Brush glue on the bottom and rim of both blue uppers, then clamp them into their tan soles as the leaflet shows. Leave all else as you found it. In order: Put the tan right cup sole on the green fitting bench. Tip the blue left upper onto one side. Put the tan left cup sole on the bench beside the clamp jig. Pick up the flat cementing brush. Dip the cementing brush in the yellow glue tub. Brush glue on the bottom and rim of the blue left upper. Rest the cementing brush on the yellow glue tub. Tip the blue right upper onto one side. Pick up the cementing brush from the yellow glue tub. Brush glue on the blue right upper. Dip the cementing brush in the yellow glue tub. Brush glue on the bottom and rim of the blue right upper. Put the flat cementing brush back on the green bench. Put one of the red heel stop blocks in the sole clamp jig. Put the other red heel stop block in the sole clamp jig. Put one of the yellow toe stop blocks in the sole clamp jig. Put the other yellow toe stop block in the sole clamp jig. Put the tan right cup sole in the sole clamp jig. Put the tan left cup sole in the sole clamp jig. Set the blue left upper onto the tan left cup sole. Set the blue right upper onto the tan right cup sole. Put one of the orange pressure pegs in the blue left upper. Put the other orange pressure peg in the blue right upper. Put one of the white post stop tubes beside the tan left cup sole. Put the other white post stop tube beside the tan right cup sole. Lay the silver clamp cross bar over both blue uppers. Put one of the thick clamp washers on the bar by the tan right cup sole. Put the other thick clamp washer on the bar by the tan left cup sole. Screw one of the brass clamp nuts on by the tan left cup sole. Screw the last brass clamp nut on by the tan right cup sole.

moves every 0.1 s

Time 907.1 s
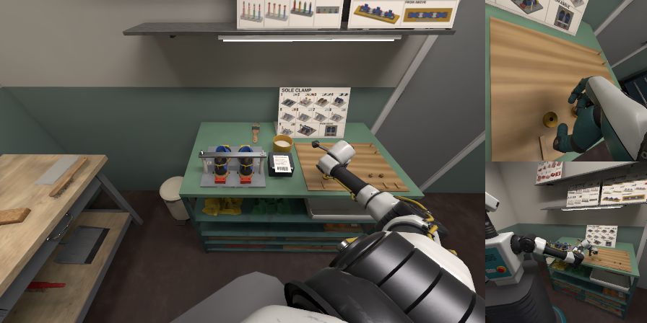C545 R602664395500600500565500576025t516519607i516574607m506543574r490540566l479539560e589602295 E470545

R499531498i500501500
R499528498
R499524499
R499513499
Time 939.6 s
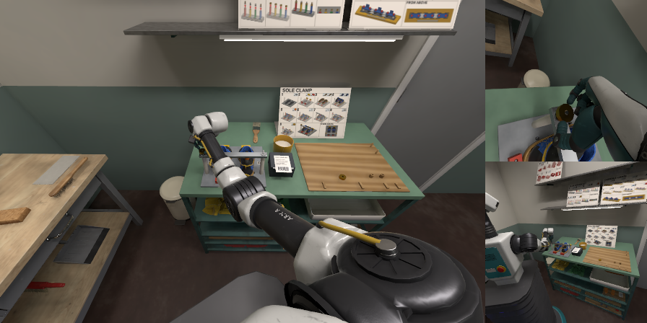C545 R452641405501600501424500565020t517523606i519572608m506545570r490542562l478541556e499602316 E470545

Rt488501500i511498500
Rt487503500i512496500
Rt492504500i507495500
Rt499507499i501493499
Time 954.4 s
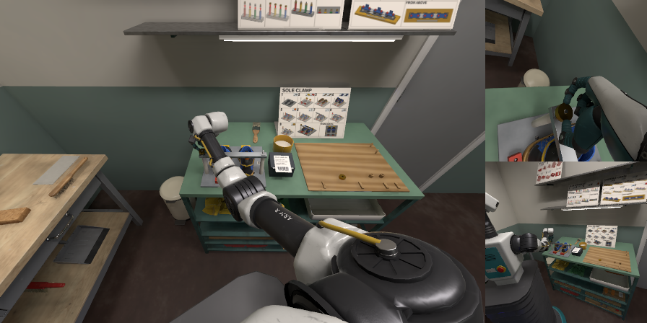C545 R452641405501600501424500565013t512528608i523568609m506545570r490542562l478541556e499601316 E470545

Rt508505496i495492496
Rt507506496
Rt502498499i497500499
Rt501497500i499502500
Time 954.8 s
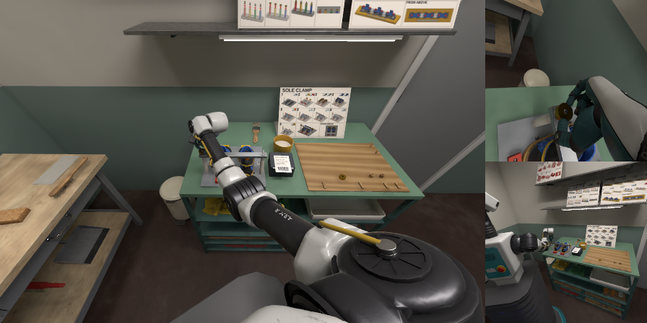C545 R452641405501600501424500565015t518526607i518568608m506545570r490542562l478541556e499602316 E470545

Rt500496500i499505500
Rt499497500i502504500
Rt494499500i506502500
Rt489501500i511498500
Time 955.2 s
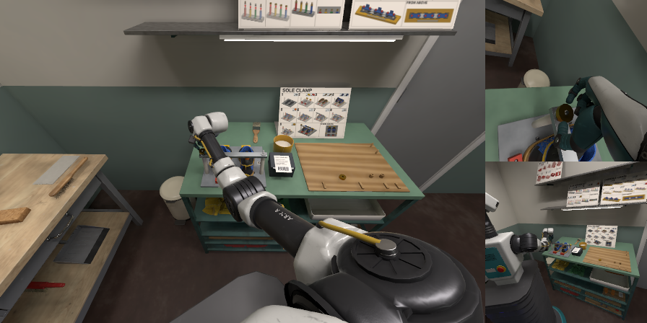C545 R452641405501600501424500565020t515523607i522572609m506545570r490542562l478541556e499602316 E470545

Rt487503500i512496500
Rt491503500i508495500
Rt498506500i502494499
Rt503509499i496491498
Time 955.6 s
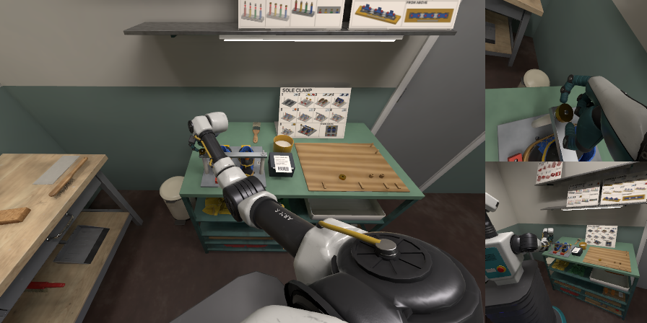C545 R452641405501600501424500565012t505528607i531565608m506545570r490542562l478541556e499602316 E470545

Rt506510498i495490497
Rt506506498i496493497
Rt507506498i496493497
Rt507505498i494494497
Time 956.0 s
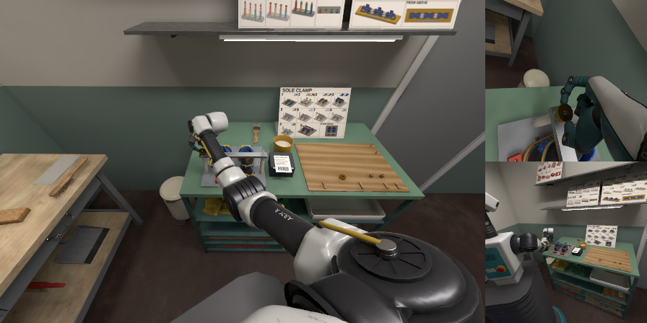C545 R452641405501600501424500565010t507529607i529564609m506545570r490542562l478541556e499602316 E470545

Rt508505498
Rt508505497i493494496
Rt509505497i494493496
Rt508506496i494492496
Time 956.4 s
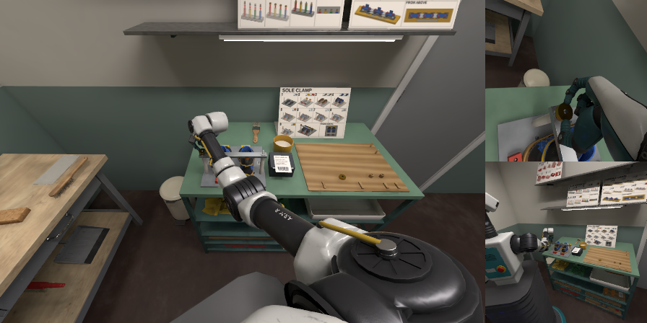C545 R452641405501600501424500565013t514528608i522568609m506545570r490542562l478541556e499601316 E470545

Rt507506496i496492496
hold
Rt501498499i498501499
Rt501496500i499504500
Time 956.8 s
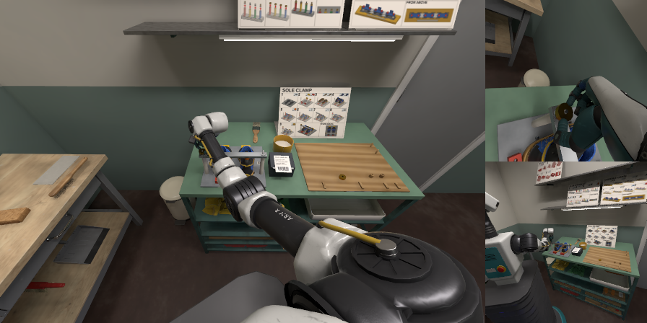C545 R452641405501600501424500565015t518526606i518568608m506545570r490542562l478541556e499602316 E470545

Rt500496500i500505500
Rt496498500i504503500
Rt491500500i509500500
Rt487502500i512497500
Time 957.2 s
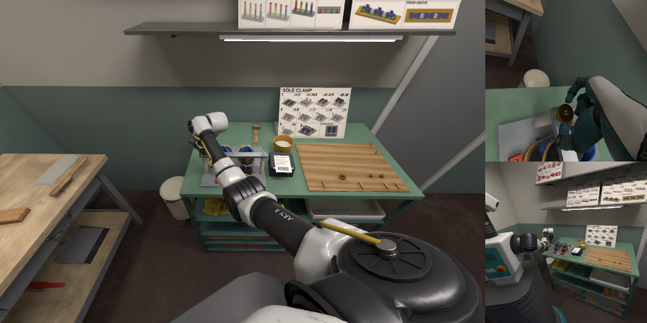C545 R452641405501600501424500565020t512523607i524571608m506545570r490542562l478541556e499602316 E470545

Rt489503500i511496500
Rt495505500i505494500
Rt501508499i498492498
Rt505510498i495490497
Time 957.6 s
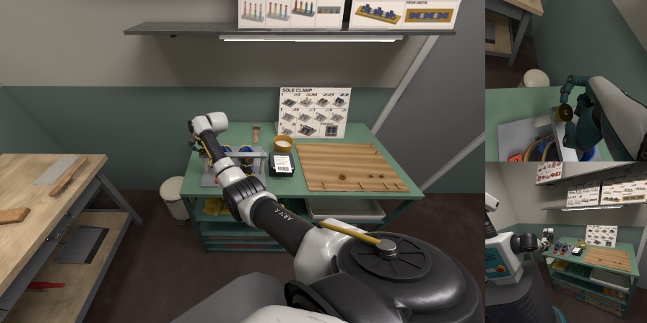C545 R452641405501600501424500565010t505529606i530564608m506545570r490542562l478541556e499602316 E470545

Rt506507499
Ri496493498
Rt507505498i495494497
Rt508505498i494494497
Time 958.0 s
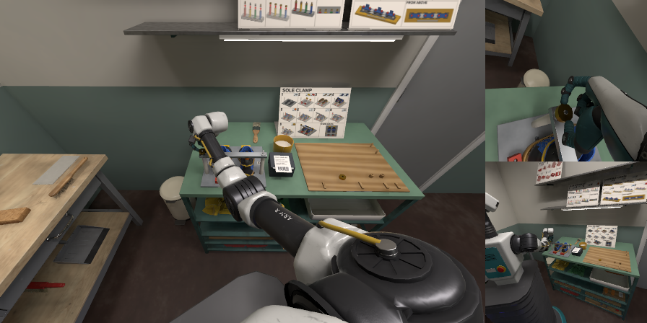C545 R452641405501600501424500565010t507529607i529565609m506545570r490542562l478541556e499601316 E470545

Rt508505497i493494496
Rt509505497i494493496
Rt508505496i494492496
Rt507506496i495492496
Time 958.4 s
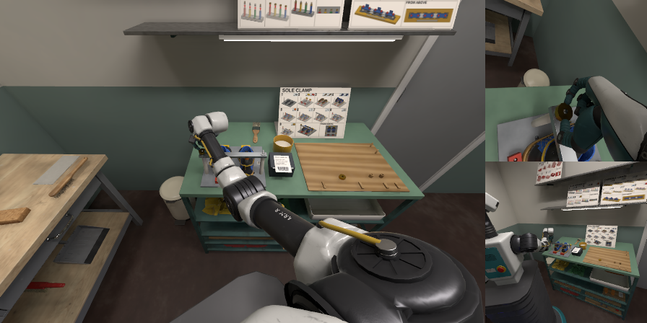C545 R452641405501600501424500565013t515528607i521568609m506545570r490542562l478541556e499601316 E470545

Rt506506496
Rt502498499i497500499
Rt501497500i499503500
Rt501496500i500505500
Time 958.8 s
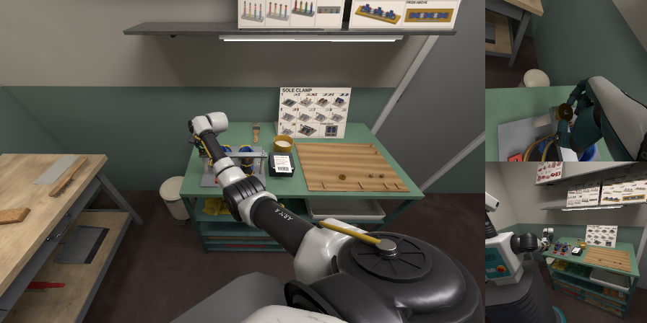C545 R452641405501600501424500565017t518525607i517569608m506545570r490542562l478541556e499602316 E470545

Rt498497500i502504500
Rt493499500i507501500
Rt488501500i511498500
Rt487503500i512496500
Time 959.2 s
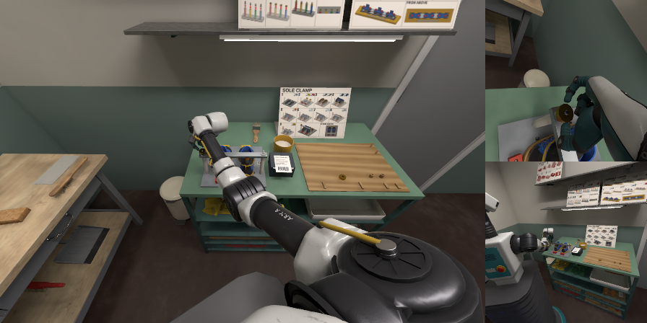C545 R452641405501600501424500565019t509524607i527571608m506545570r490542562l478541556e499602316 E470545

Rt492504500i507495500
Rt499506499i501493499
Rt504509499i496490498
Rt506510498i495490497
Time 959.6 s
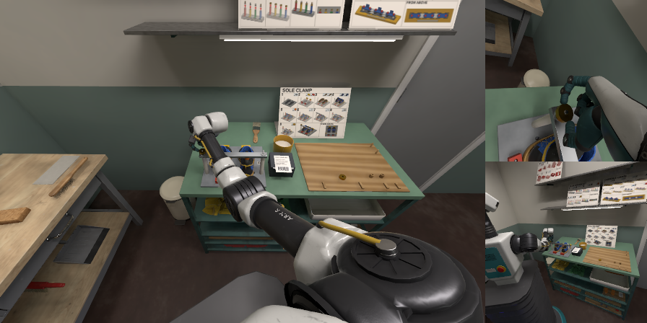C545 R452641405501600501424500565010t505529606i530564608m506545570r490542562l478541556e499602316 E470545

Rt506506499i495493497
Rt507506498
Rt508505498i495494497
Rt508505498i494494497
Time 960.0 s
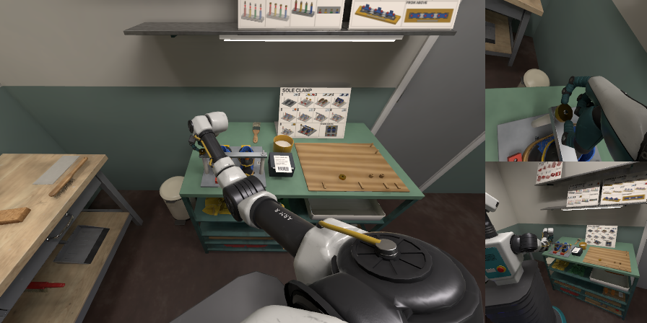C545 R452641405501600501424500565011t508529607i528566609m506545570r490542562l478541556e499601316 E470545

Rt509505497i494493496
Rt509505497i494493496
Rt508505497i495492496
Rt507506496i496491496
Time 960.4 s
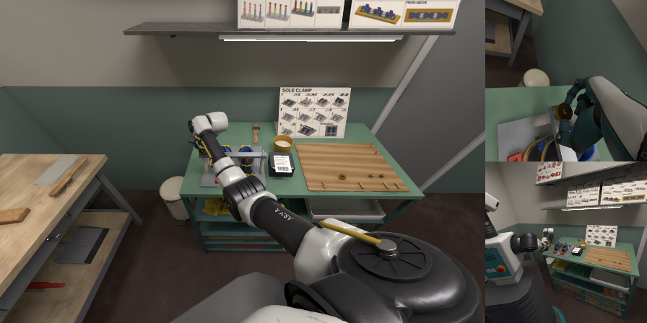C545 R452641405501600501424500565014t516527607i520567609m506545570r490542562l478541556e499601316 E470545

Ri497492497
Rt501498499i498501499
Rt500496500i499505500
Rt499496500i501505500
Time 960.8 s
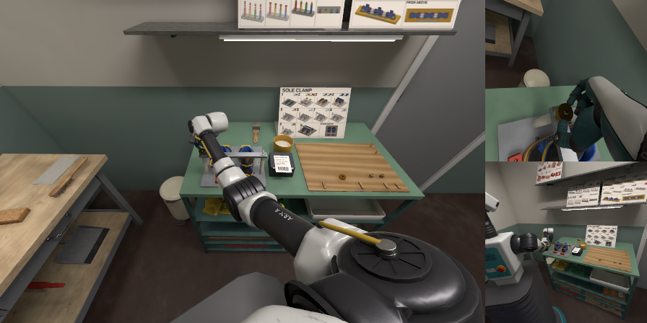C545 R452641405501600501424500565018t518524606i517570608m506545570r490542562l478541556e499602316 E470545

Rt495498500i505503500
Rt490500500i510499500
Rt487502500i512496500
Rt490503500i510495500
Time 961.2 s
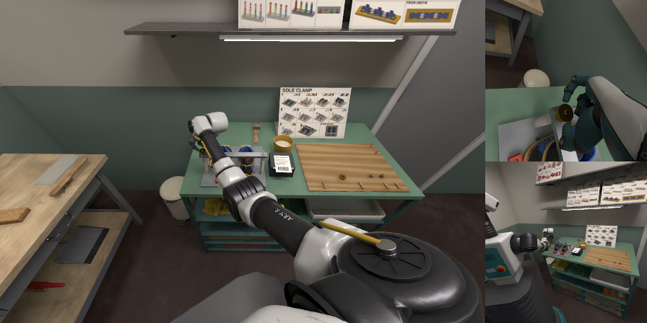C545 R452641405501600501424500565018t507524606i529569609m506545570r490542562l478541556e499602316 E470545

Rt496505500i503494499
Rt502508499i497492498
Rt506510498i495490497
Rt506507499
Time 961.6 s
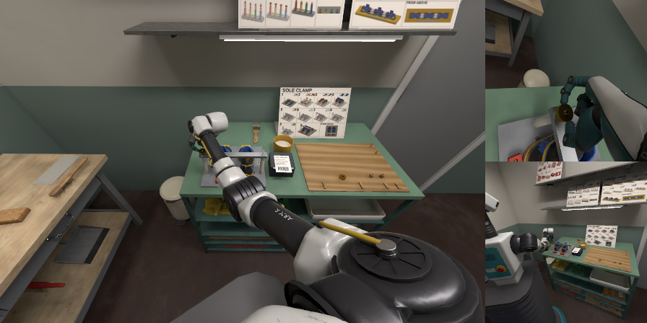C545 R452641405501600501424500565010t506529607i530564608m506545570r490542562l478541556e499602316 E470545

Ri496493498
R500499498t507506498i495494497
Rt508505498i494494497
Rt508505497i493494496
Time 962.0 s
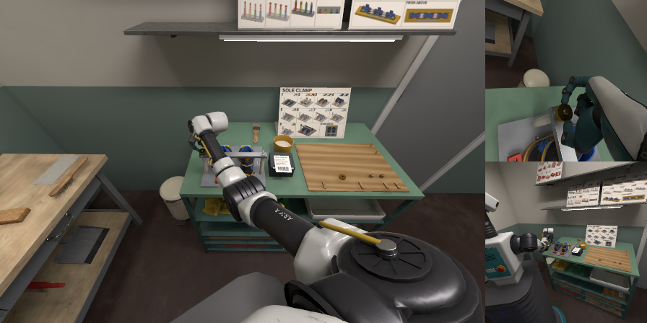C545 R452641405501600502424500565011t509529608i527566609m506545570r490542562l478541556e499602316 E470545

Rt509505497i493493496
Rt509505496i494492496
Ri495491496
Rt506506496
